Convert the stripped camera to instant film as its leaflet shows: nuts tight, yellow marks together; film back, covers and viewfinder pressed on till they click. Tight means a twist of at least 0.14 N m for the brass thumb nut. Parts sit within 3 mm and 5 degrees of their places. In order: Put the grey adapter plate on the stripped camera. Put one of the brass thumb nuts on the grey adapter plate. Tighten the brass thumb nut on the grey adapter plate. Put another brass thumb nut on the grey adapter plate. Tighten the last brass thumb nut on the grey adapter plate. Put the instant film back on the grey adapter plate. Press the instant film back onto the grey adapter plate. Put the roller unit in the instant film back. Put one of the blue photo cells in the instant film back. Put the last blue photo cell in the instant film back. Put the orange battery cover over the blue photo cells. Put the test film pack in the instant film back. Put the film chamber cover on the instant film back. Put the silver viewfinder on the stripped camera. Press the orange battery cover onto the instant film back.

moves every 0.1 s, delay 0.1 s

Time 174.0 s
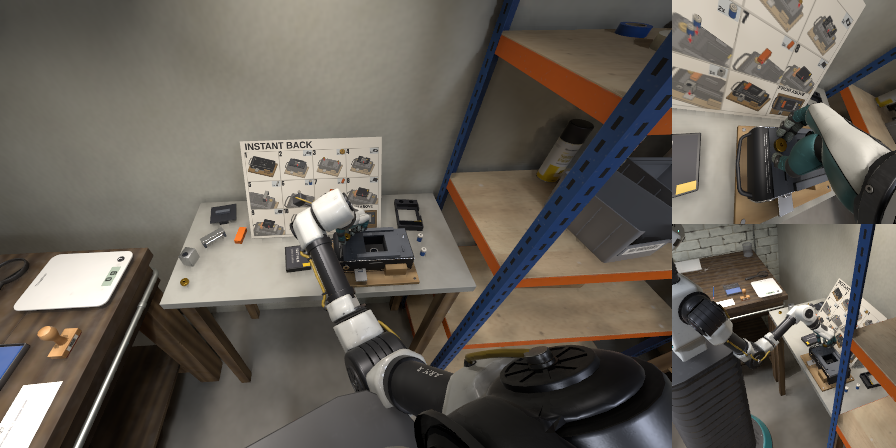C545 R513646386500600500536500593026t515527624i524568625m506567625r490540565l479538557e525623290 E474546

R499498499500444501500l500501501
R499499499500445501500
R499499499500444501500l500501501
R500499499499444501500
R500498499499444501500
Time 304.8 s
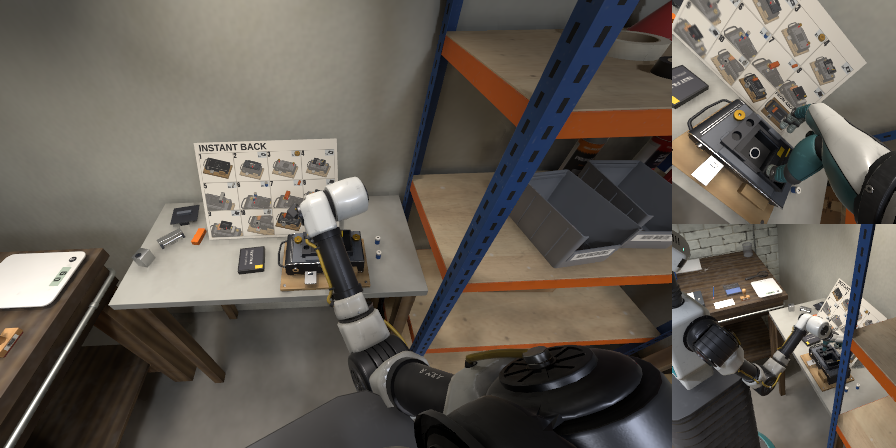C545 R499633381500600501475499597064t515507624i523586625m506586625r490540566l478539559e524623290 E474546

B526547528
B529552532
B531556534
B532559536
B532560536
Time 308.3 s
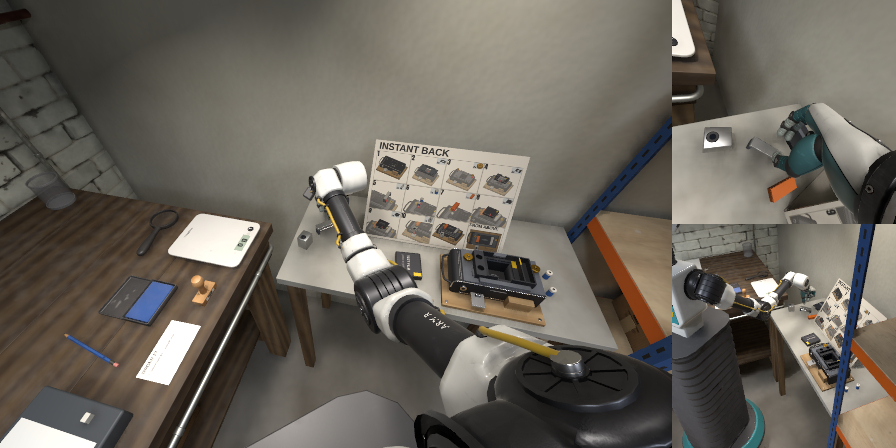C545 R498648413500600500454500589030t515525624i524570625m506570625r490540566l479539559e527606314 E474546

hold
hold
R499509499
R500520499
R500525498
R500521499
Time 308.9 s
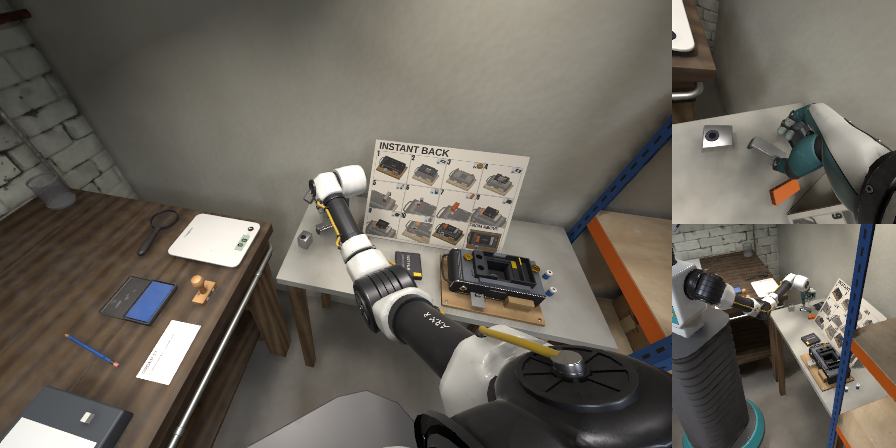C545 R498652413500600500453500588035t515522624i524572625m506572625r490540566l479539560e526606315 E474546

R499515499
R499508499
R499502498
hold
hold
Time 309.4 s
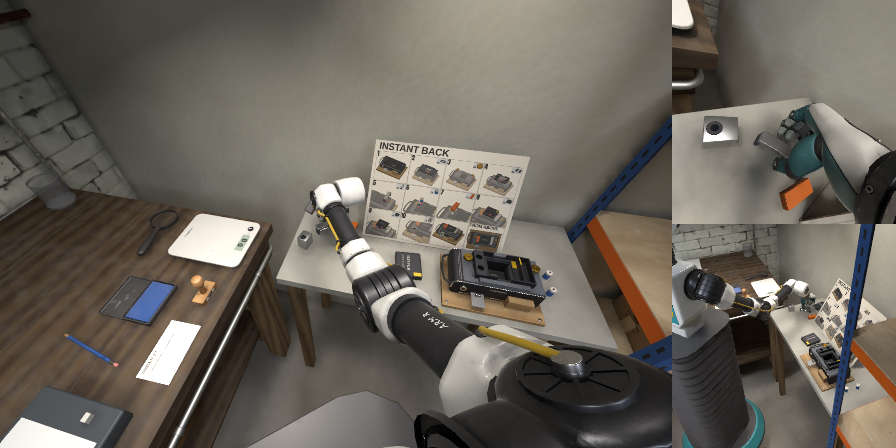C545 R498660413500600500453500588035t515522624i524572625m506572625r490540566l479539560e526606315 E474546

R500498499
Rt500506500i500495500m500495500
hold
Ri500495500m500495500
Rt500504500i500495500m500495500
Rt500504500i500495500m500495500
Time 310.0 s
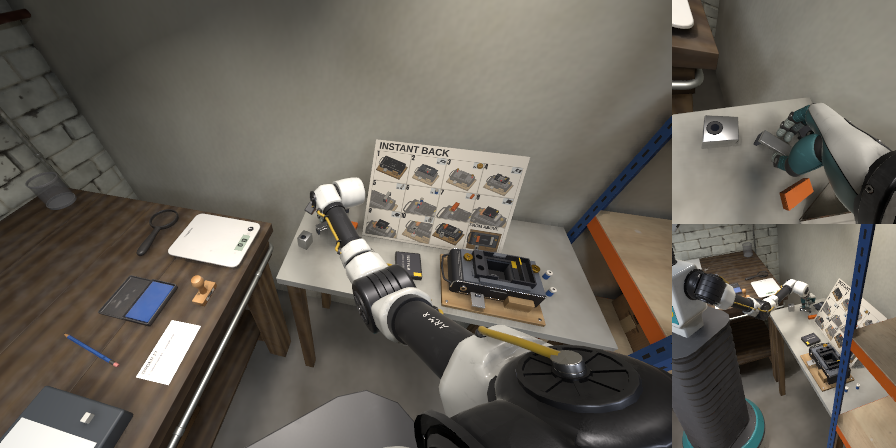C545 R498660413500600500453500588025t515527624i524567625m506567625r490540566l479539560e526606315 E474546

Ri500495500m500495500
Rt500504500i500495500m500495500
Rt499500500i500499500m500499500
Rt500508497i499497498m500497498r500500499l500500499
Rt501517494i498493497m499494496r500500497l500500497
Rt502522493i498490497m499491496l501500497
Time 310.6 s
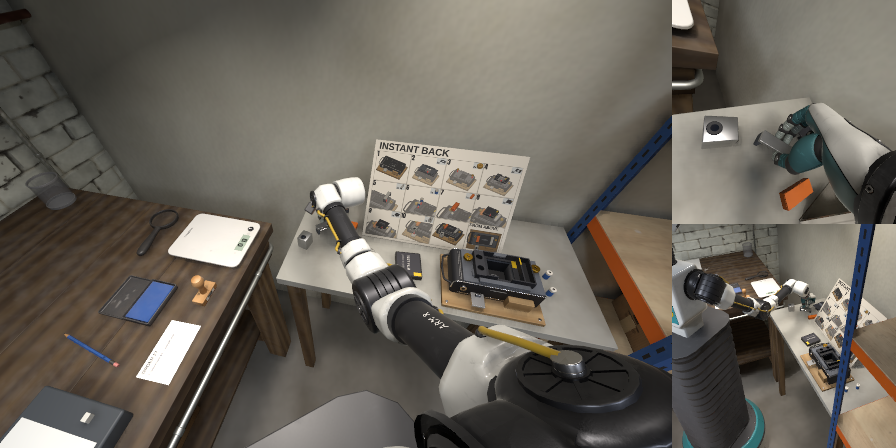C545 R498660413500600500453500588018t515530624i524562625m506562625r490540566l479539560e526606315 E474546

Rt502520493r500500497
Rt502519494i499490497r500500497l501501497
Rm500490496
Rr500500497
R500497498r500500497l500500498
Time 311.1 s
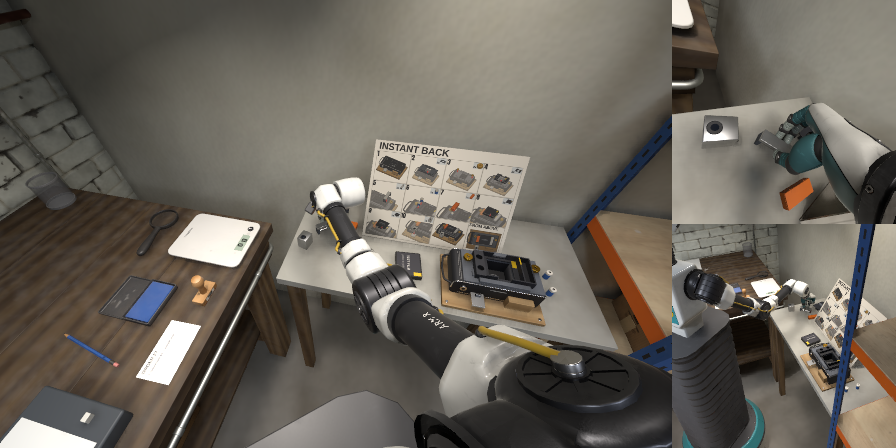C545 R498660413500600500453500588015t515532624i524562625m506562625r491540562l479540555e526606315 E474546

R501490498
R502483498500499500500r499501497l500500498
R504482497500496500500
R507485495500494499500
R512483493500490500500r500501498l500501499
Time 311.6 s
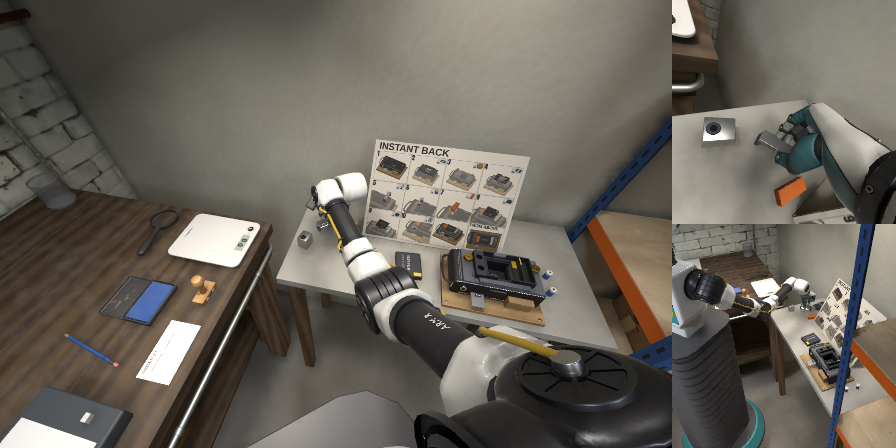C545 R499656413500600500451500587015t515532624i524561625m506562625r490541558l479540553e527607314 E474546

R517478491500486500500
R522474489500483500500
R524472488500481500500r500502499l500501499
R525471487500480500500
R525471488500480500500
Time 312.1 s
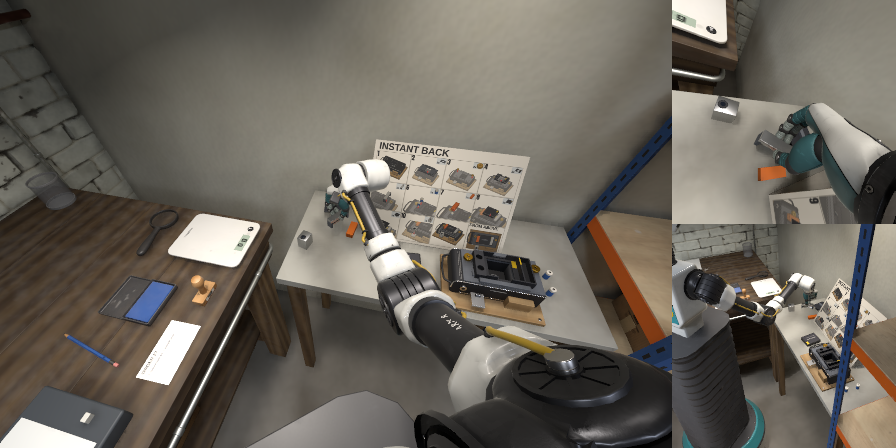C545 R508645409500600501431500573015t515532624i524561625m506562625r490542556l478541551e539608315 E474546

R524471488499481500500
R522473489499482500500
R517477491500486500500
R513483493500490500500
R507490495499494501500
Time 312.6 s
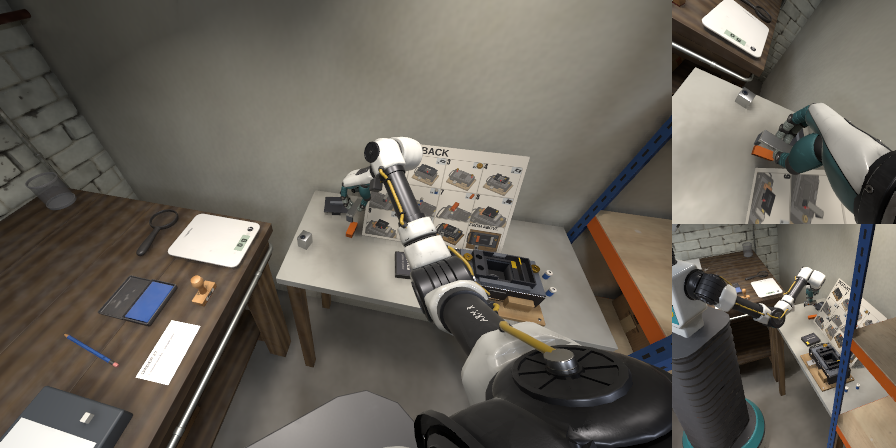C545 R520633403501600501412500547015t515532624i524561625m506562625r490543556l478542551e552604318 E474546

hold
hold
hold
B500499496
B498496485
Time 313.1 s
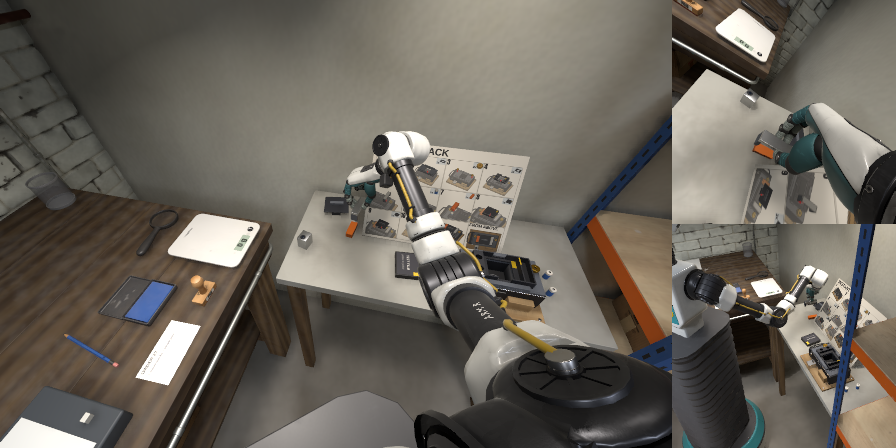C545 R522631402500600500409500543015t515532624i524561625m506562625r490543556l478542551e555603319 E474546

B495491470
B493487455
B491484442
B490482434
B489480429
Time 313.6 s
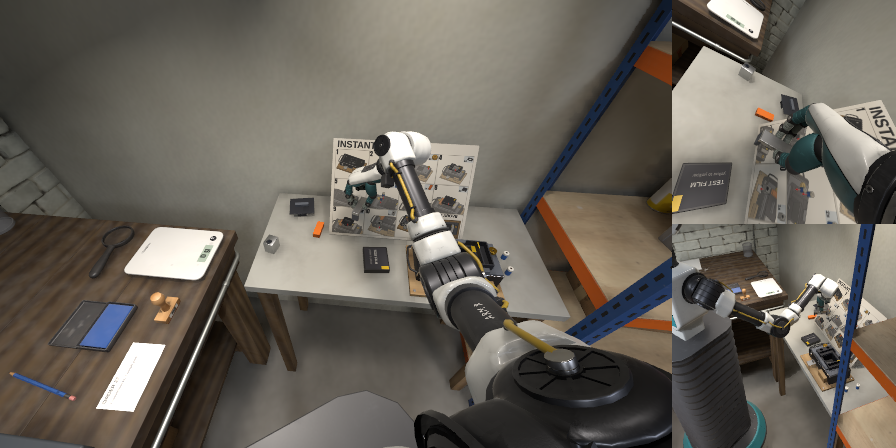C545 R522631402500600500410500543015t515532624i524561625m506562625r490543556l478542551e552603320 E474546

B489480428
B490482434
B491484442
B493487453
B495491469
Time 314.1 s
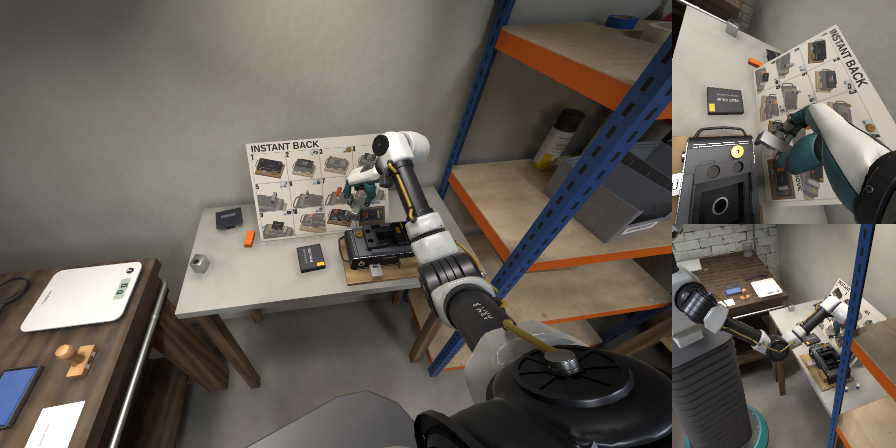C545 R521631402499600500410500543015t515532624i524561625m506562625r490543556l478542551e552603319 E474546

B498496484
hold
R497498499500500499500
hold
hold
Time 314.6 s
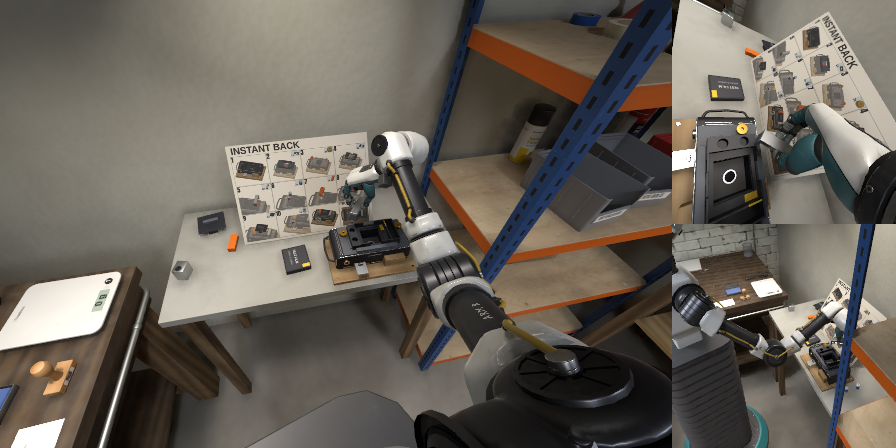C545 R521630402500600500410500543015t515532624i524561625m506562625r490543556l478542551e554603319 E474546

hold
hold
hold
R499498499
hold
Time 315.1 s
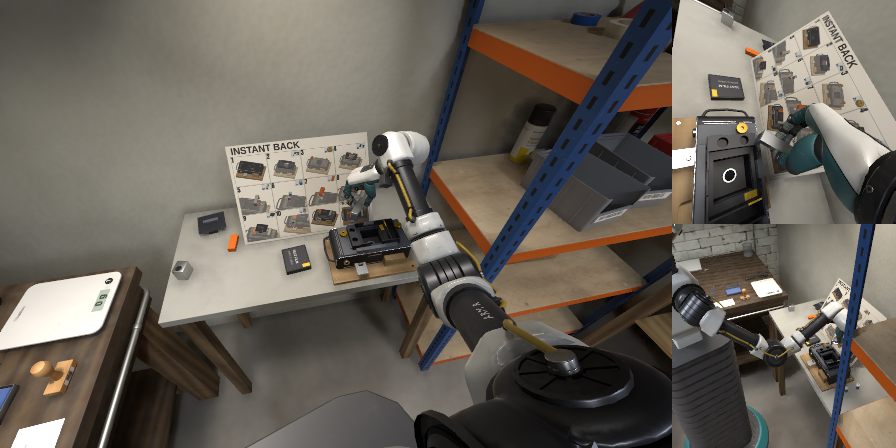C545 R521631402500600500410500543015t515532624i524561625m506562625r490543556l478542551e554603319 E474546

hold
R505498496500494500500
R511499493500488500500
R516499492500483500500
R518500491500481501500
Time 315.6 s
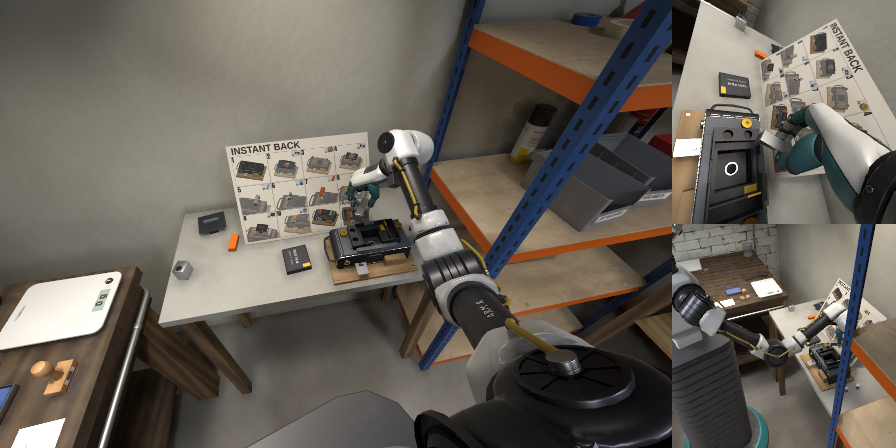C545 R525631401500600500405500532015t515532624i524561625m506562625r490543556l478542551e556602319 E474546

R519500490500480501500
R521500489500480501500
R524500488500480500500
R526500487500481500500
R527500486500484501500
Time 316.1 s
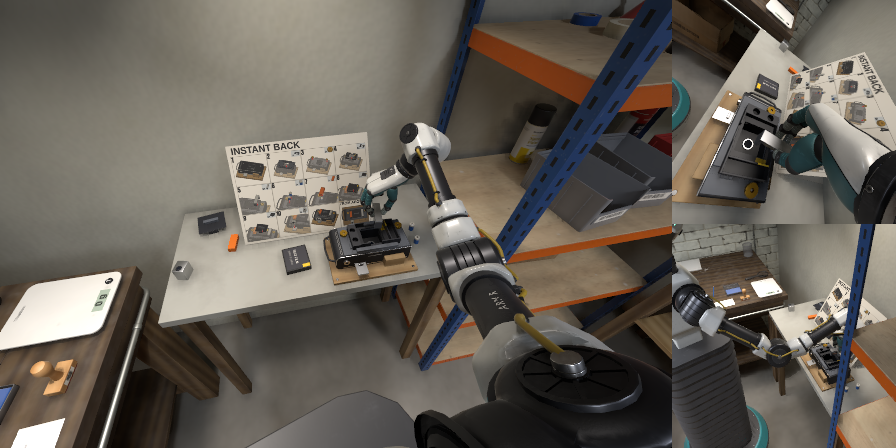C545 R536632396499600500400499497015t515532624i524561625m506562625r490543556l478542551e562596322 E474546

R526501486500487501500
R519504489500492500500
R509506494500496500500
R502504497
R500502498
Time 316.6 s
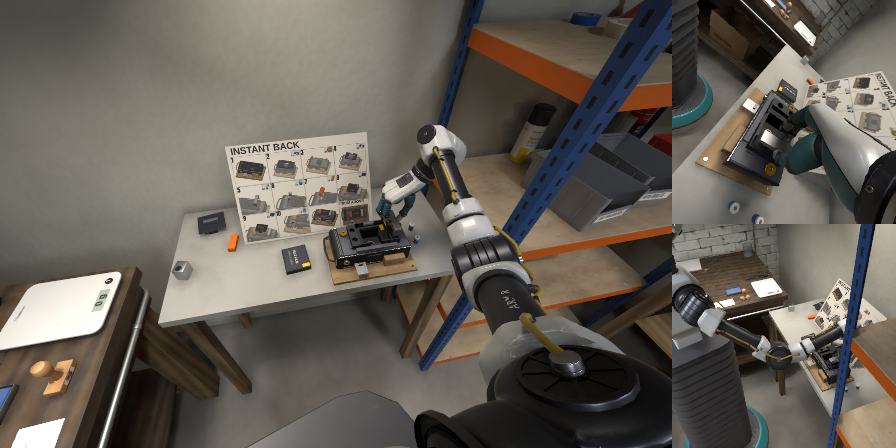C545 R545635392498600500402498480015t515532624i524561625m506562625r490543556l478542551e567594322 E474546

Rt503519494i498490496
hold
hold
hold
R498498499499500500500
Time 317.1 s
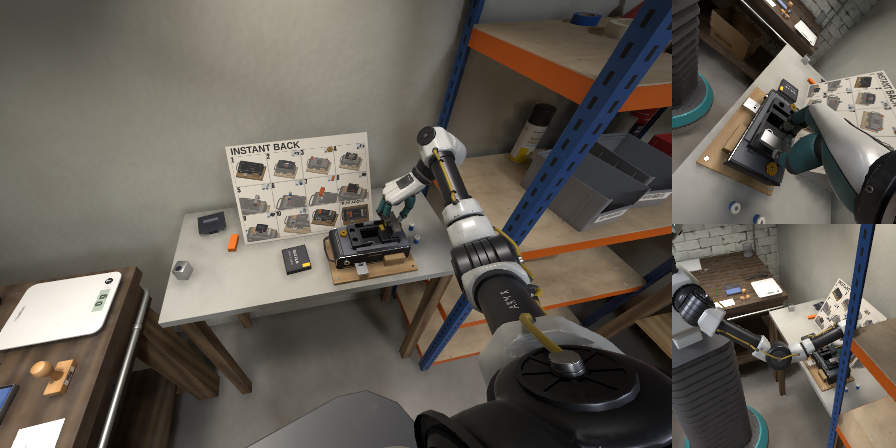C545 R546636392498600500402498480015t516532624i523561625m506561625r490543556l478542551e567594321 E474546

R498499499
R498499499499500499500
R499500498
R499501498500500500500
R500502498
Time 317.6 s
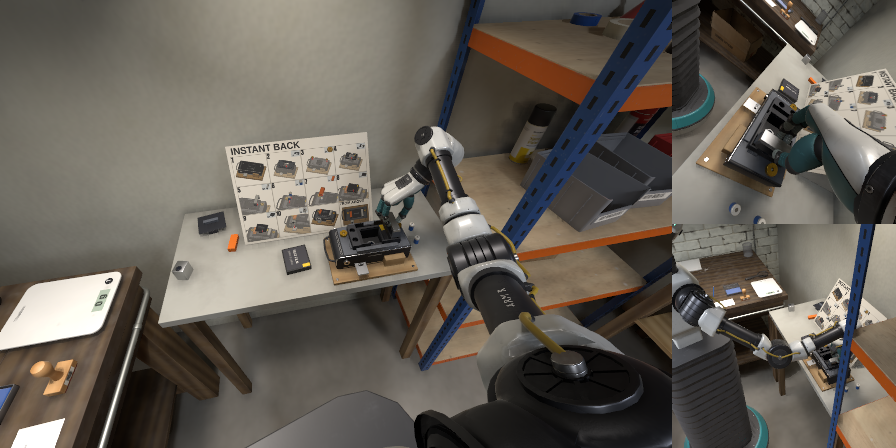C545 R545636392499600498402498480015t516532624i523561625m506561625r490543556l478542551e566594322 E474546

R500502498
hold
hold
hold
R500502498
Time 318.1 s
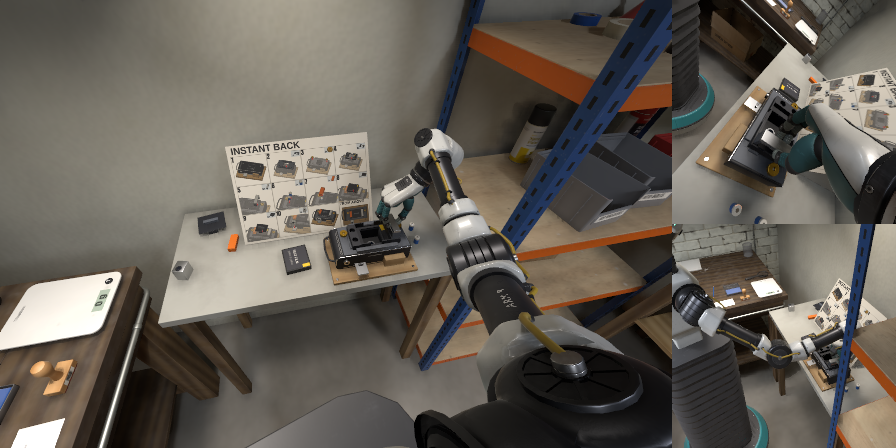C545 R545638392498600498402498480015t515531624i523561625m506561625r490543556l478542551e565594322 E474546

R500506498
R500507497
R500507497
R500506496
R500506497
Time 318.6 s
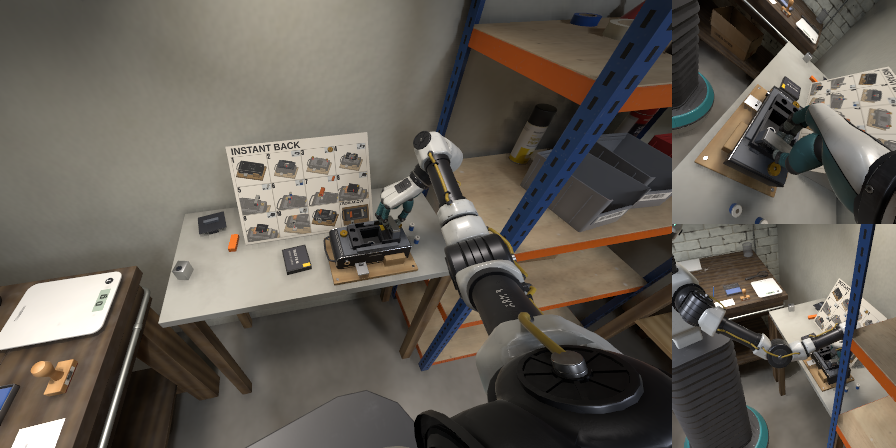C545 R545640393498600499402498480015t515531624i523561624m506561625r490543556l478542551e565594323 E474546

hold
R500505497
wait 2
R500501498
R499498498500500500500
R499498498503500500500
R500497497506500501500t502520493i499491498m499492497
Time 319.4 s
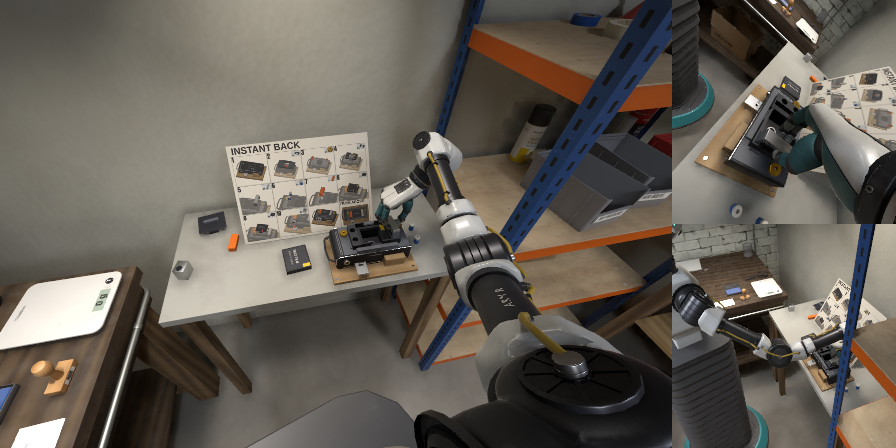C545 R545640393498600499402498480015t515531624i523561624m506561625r490543556l478542551e565594323 E474546

R501496496508500501500
R500496495508500502500
R500495495508500502500
R500495496508500502500
R499496497506500501500
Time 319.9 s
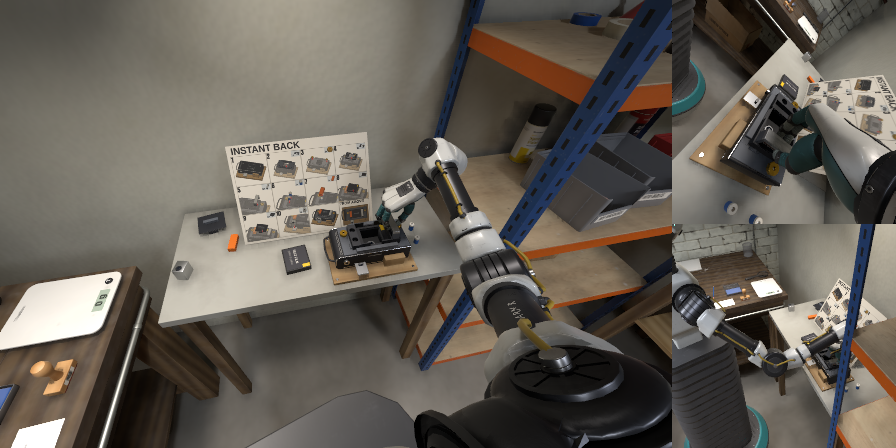C545 R545639392496599511402499479015t515532624i523561625m505561625r490543556l478542551e573598316 E474546

R499497497504500501500
R499497498
hold
hold
R501499499499500502500
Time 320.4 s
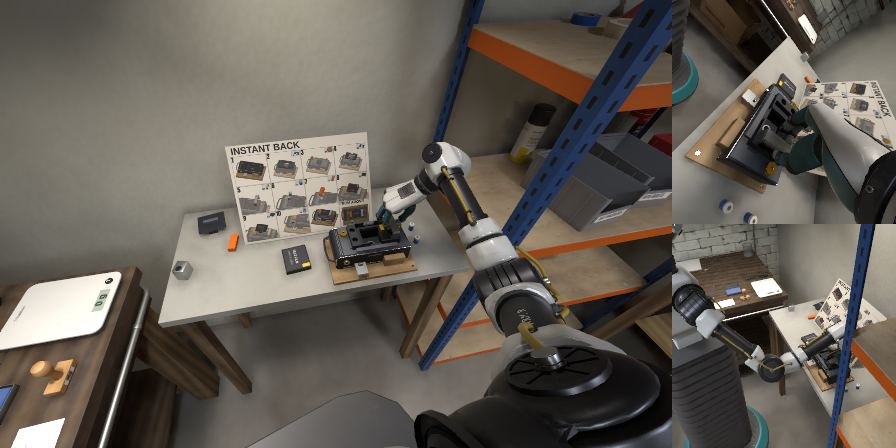C545 R545638391495598517402498479015t515532624i523561625m505561625r490543556l478542551e577599313 E474546

R501499499499499504500
R501500499
R500502499500500501500
R499503499
R499503498
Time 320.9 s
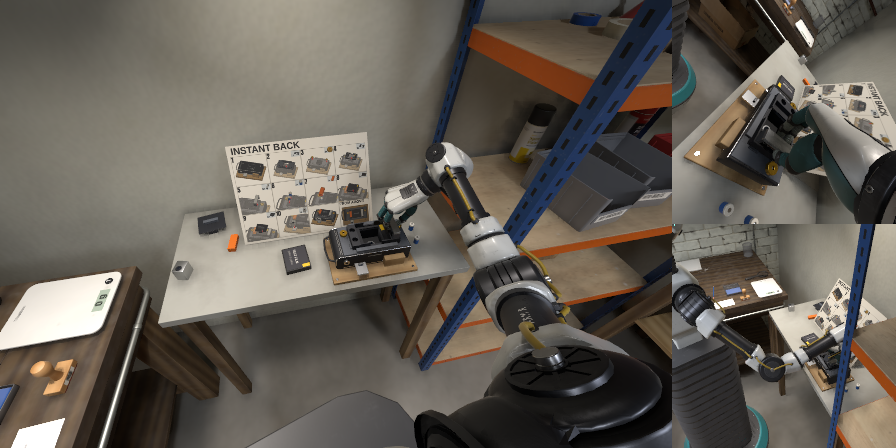C545 R545639392491598516402495479015t515532624i523561625m505561625r490543556l478542551e577599313 E474546

R500501498
R500501499
R500500499
Rt501519493i499490496m500491496
hold
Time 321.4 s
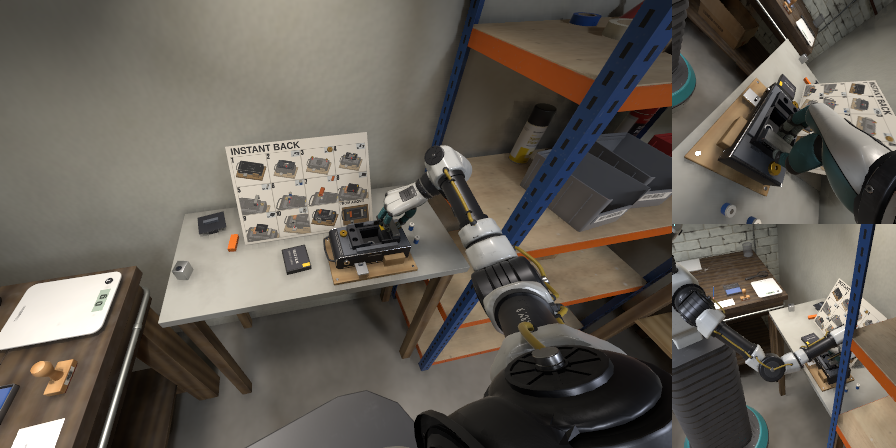C545 R545641392491598516402494479015t515532624i523561625m505561625r490543556l478542551e576599314 E474546

hold
Rt501510497i499495498m500496498
Rt500500501i500500501m499500500
Rt500498500i500502500m500502500
Rt500496500i500504500m500504500
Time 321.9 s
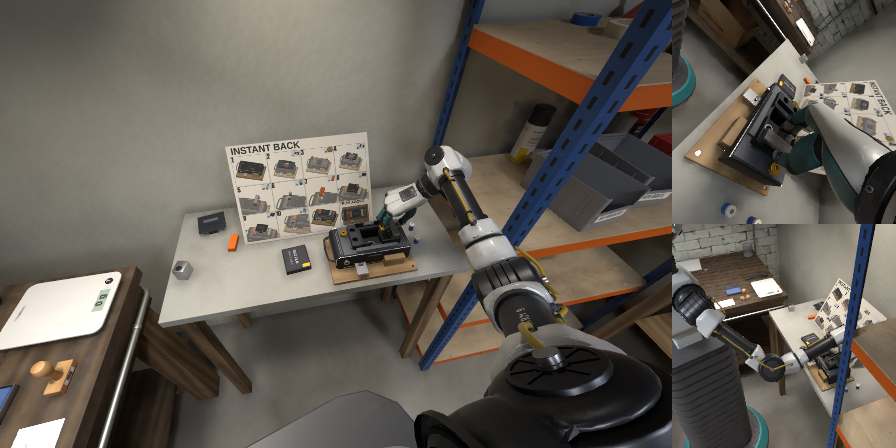C545 R545641392491598516402494479017t515531624i523562625m506562625r490543556l478542551e576599313 E474546

Rt500494500i500507500m500507500r500499502l500499501
Rt500495500i500506500m500506500r500496504l501497503
Rr500499505l501498505
Ri500501500m501501500r500499503
R499494498r500500506l500500502
